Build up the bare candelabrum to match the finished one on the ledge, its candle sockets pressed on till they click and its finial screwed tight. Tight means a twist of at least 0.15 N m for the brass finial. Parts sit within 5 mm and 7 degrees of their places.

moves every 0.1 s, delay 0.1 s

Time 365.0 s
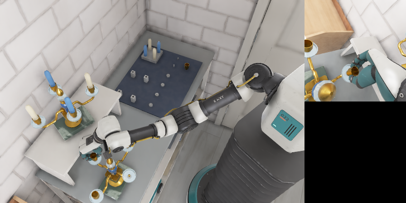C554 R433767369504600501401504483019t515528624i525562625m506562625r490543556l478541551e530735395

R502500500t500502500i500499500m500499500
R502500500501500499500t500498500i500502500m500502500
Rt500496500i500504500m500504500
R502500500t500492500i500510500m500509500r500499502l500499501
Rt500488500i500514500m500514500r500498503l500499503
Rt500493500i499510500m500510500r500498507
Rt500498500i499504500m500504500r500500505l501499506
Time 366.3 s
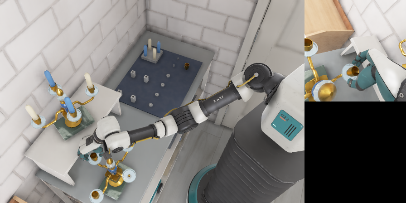C554 R433767369505600502402505483044t515517624i524577626m507576625r490541564l478540559e530735394

R503481500r500499501
R506472501500501500500r500499501
R512471509500505500500
R518479524499510499500
R521491536499514498500
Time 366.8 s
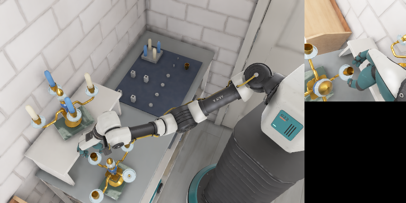C554 R435757370504600502401505486044t515517624i524577626m507576625r490540566l478540559e529735395

R521500542500516497500
R520506543501517498500
R519508544501517498500
R519508542501516499500
R519508541502516500500
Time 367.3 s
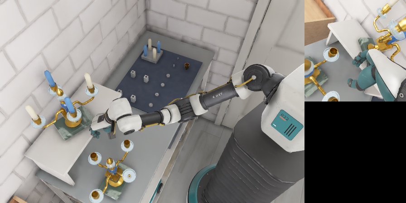C554 R445758391507600500401507515044t515517624i524577626m507576625r490540566l478540559e533743413

R518507536502514501500
R515504529502512501500
R511502519502508500500
R506500508
R502499501
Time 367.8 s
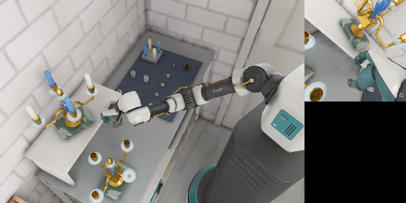C554 R452762408506600501407505536044t515517624i524577626m507576625r490540566l478540559e539746430

hold
hold
B498500497
B492499488
B482497475
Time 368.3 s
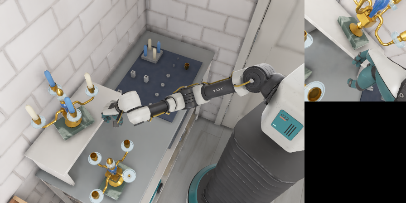C554 R453762410507600502408505538044t515517624i524577626m507576625r490540566l478540559e539746431

B472496461
B463496449
B457495439
B451495431
B448495428
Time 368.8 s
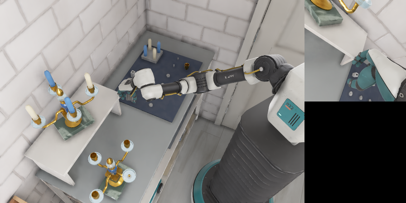C554 R471762448507600501415506552044t515517624i524577626m507576625r490540566l478540559e561746456

B445495424
B448495426
B450496429
B454496436
B461496445
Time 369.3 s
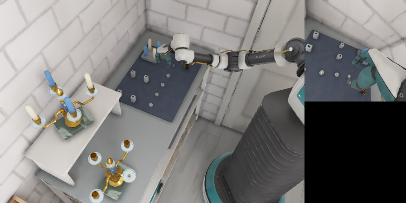C554 R517762505506600498432505573044t515517624i524577626m507576625r490540566l478540559e604746487

B470496457
B480497471
B490499485
hold
hold
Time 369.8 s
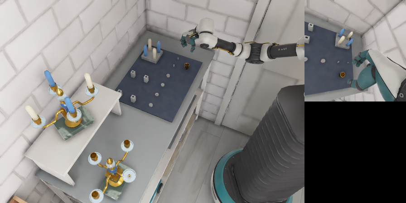C554 R547762529506600497443505582044t515517624i524577626m507576625r490540566l478540559e630746499

hold
hold
hold
hold
hold
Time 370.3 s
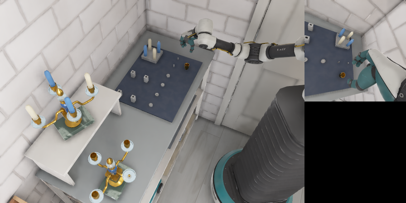C554 R546762529506600498443506582044t515517624i524577626m507576625r490540566l478540559e630746500

hold
hold
hold
R501505502500503500500
R502513505500507501500
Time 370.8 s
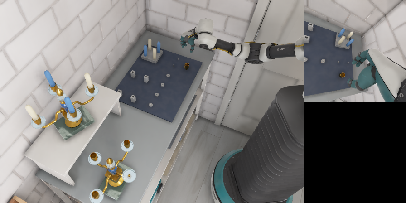C554 R546762529506600498443505582044t515517624i524577626m507576625r490540566l478540559e630746500

R503523507500511502500
R503529509500514502500
R505534511501515501500
R506537511502516501500
R508540510502515502500
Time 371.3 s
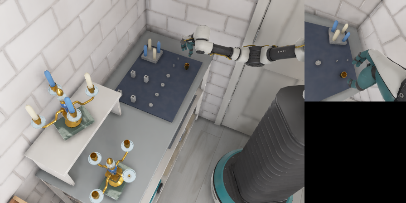C554 R547775533504600497460505592044t515517624i524577626m507576625r490540566l478540559e632749497

R509541508502514502500
R509537506503511501500
R507530503502507501500
R505521502501504501500
R503512500
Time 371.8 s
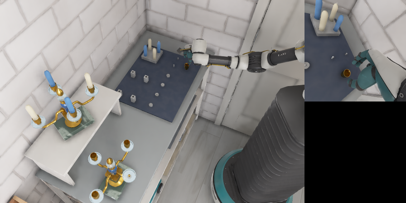C554 R551796538501600499481501598044t515517624i524577626m507576625r490540566l478540559e633754491

R501505499
R501501499501500500500
hold
hold
R500502499
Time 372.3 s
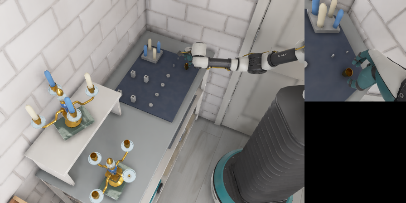C554 R551800538501600500483500598044t515517624i524577626m507576625r490540566l478540559e633755490

R499508499
R499514498500500501500
R499516498
R501513499
R501507499
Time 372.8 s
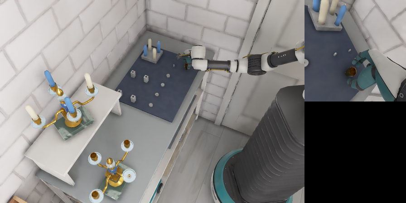C554 R551805538500600500482500598044t515517624i524577626m507576625r490540566l478540559e633756488

hold
R501499499
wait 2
Rt500505500i500494500m500495500
hold
Rt500505500i500494500m500495500
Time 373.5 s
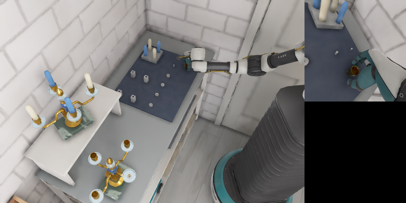C554 R551808538500600500482500598042t515518624i524576626m507575625r490540566l478540559e632756487

Rt500504500i500494500m500495500
Rt500504500i500494500m500495500
Rt500504500i500493500m500495500
Rt500504500i500493500m500495500
Rt500505500i500499499m500495500
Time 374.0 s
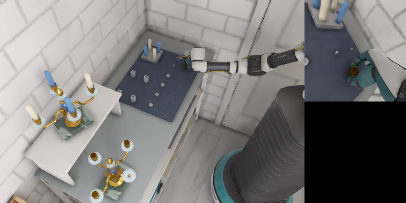C554 R551808538500600500482500598028t515524624i524567626m507567625r490540566l478540559e632756487

Rt500500499m500497500
Rt501506499i499495499m500498499r500500499
Rt501510498i499492499m499496498r500500497l501500498
Rt501511498
R501494499t501511497i499492498m500495498r500500497l501500497
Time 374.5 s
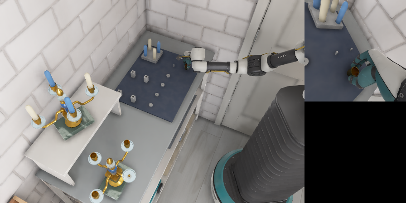C554 R551808538500600500482500598022t515526624i524563626m506564626r490540565l479540559e632756487

R501485499r500500497
R500474498r500500497l500500498
R498463494499498500500t500511498r500500497l500500498
R495455488499495499500t500512497m499495498r500500497l500500498
R491452480498491499500t501514497i498492498m499494498l500501498
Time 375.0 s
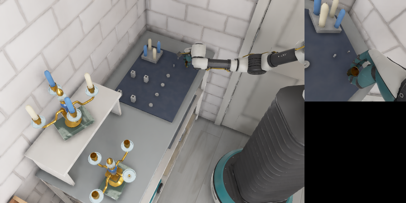C554 R550799537500600500482500598021t515527624i524562626m507564625r490540561l479540555e633755490

R486453474498487499500t502516496i498491497r500501498l500501498
R482457469498484499500r500501498l500501498
R479461467499482499500t502515496
R477465466500481500500r499501499l500501499
R477468466500481501500
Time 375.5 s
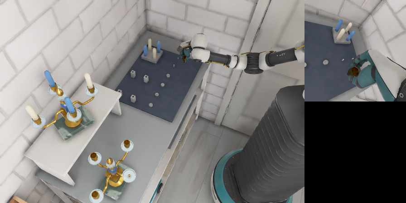C554 R542776524502600498458503591021t514527624i524562626m506564625r491541557l478541552e627752488

R477470467500481501500
R476470468501481501500r500502499
R477471469502482502500
R479474472503484503500
R484479478502488502500
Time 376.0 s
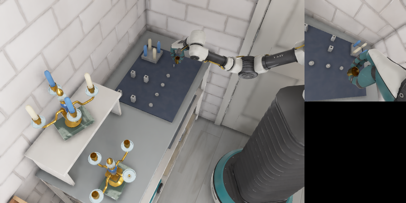C554 R530762508502600499432502574021t515527624i524562626m506564625r490542556l478542551e616749478

R490485485501492501500
hold
R501497498500499501500
hold
hold
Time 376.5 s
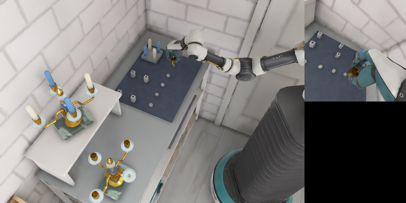C554 R524755500499600502421498562021t515527624i524562626m506564625r490543556l478542551e613747473

R501498499 B502502503
B507506513
B514513526
B521521540
B527529553
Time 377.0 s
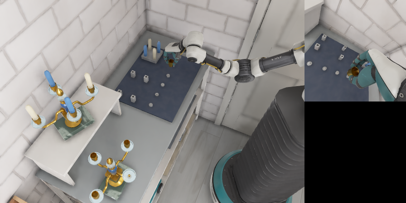C554 R519755493498600501419498559021t515527624i524562626m506564625r490543556l478542551e608747468

B532534562
B535537569
B537539574
B538540575
B538540575
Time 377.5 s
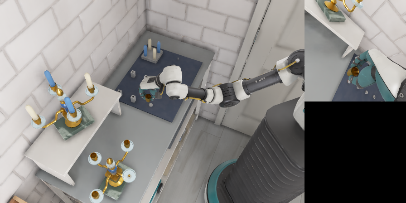C554 R488755431498600501408498538021t515527624i524562626m506564625r490543556l478542551e582747429

B535538571
B531534563
B527529553
B521522541
Ri498490497 B515515529
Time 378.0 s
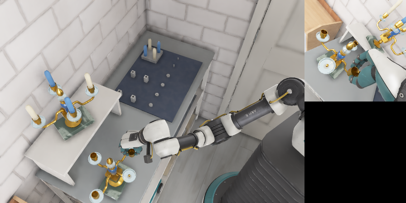C554 R474755363498600501401498515021t515527624i524562626m506564625r490543556l478542551e565747385

B507507514
hold
hold
hold
hold
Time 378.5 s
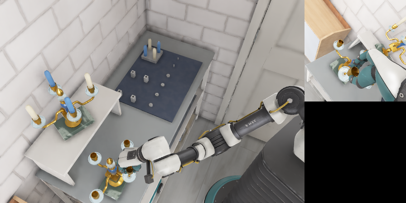C554 R474755349498600501400498509021t515527624i524562626m506564625r490543556l478542551e563747375

hold
hold
hold
hold
R499500502498500500500
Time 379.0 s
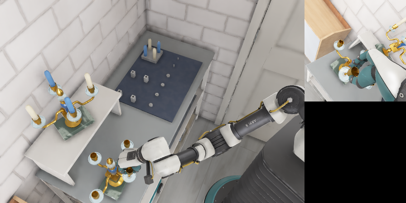C554 R473755348498600501400498509021t515527624i524562626m506564625r490543556l478542551e563747374

R497502502
R498505501498499500500
R500505500
R502503499t501514497m501494498
hold
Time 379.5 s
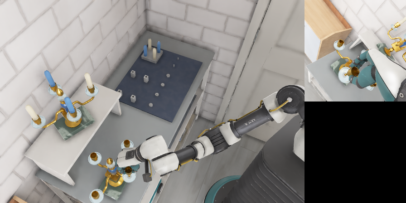C554 R472758349498600498400498508021t515527624i524562626m506564625r490543556l478542551e563747376

hold
hold
R501498500
R501500500
R500502500
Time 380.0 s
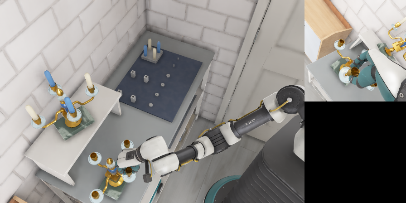C554 R472759349498600498400498508021t514526625i523562626m507563625r490543556l478542551e563748376

R501504500
R501504500
R501503500
R501503500
R502503500
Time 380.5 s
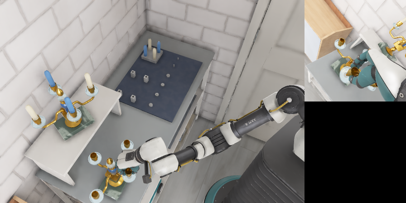C554 R471761349498600498400498508021t514526625i523562626m507563625r490543556l478542551e564748376

R502502500
R502501500
hold
R501500499
R501500499t502515496m499495498
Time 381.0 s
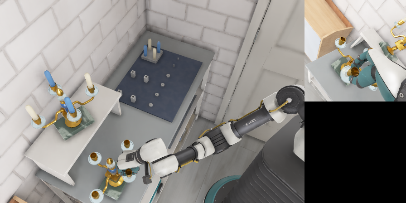C554 R472763349498600498400498508021t514526625i523562626m507563625r490543556l478542551e564749377

R502501500
R502501500
R501501500
R501501500
R502502500
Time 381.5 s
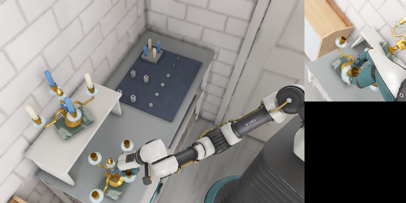C554 R471765349498600498400498508021t514527625i523562626m506563625r490543556l478542551e565749377

R502502500
R501501500
hold
R501498500
hold
hold
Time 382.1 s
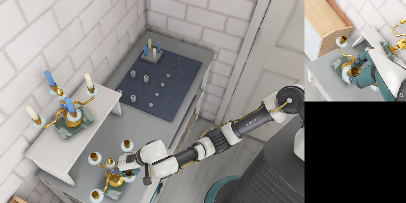C554 R472766349498600498400498508021t514526624i523562626m506563625r490543556l478542551e565750377

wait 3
Rt502516496i499489496
Rt503526491i498484494m500490496
Rt504534487i497480492m500487494
R502499500m500487494
R502500500t504534487i496480492m499486494
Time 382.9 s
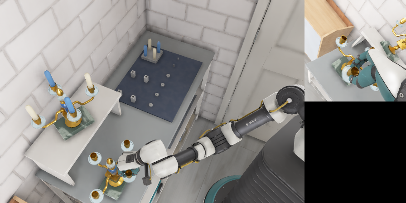C554 R472766349498600498400498508020t514527624i525561625m506563625r490543556l478542551e565750377

R501501500t505534486
R501503500
R501504500
R501505500
R501506500
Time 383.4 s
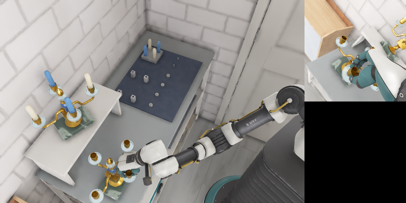C554 R472766349498600498400498508019t514527624i526560625m506563625r490543556l478542551e565750377

R501507500
R501508500
R501509500t506534487i494480492
hold
R500499500
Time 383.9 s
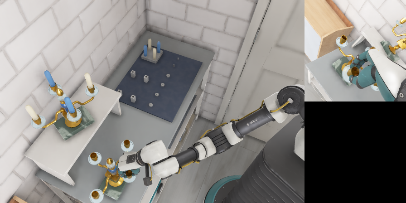C554 R472767349497600498400497508019t514527624i525560625m506562625r490543556l478542551e565750377

hold
hold
hold
hold
hold
